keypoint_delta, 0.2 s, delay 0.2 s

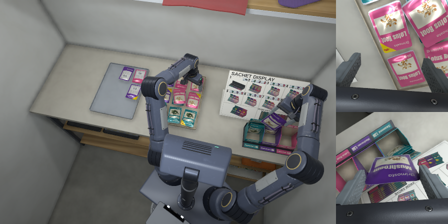R 487 1024 470, -25 97 0, -76 -20 62, 79. L 94 1158 756, 12 99 -3, -76 11 64, 92. Base. Camera 1305, -5 89 45, 100 5 0

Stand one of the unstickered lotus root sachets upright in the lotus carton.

R507525503563491527533523460 L452544573457492475497512540 B500500500
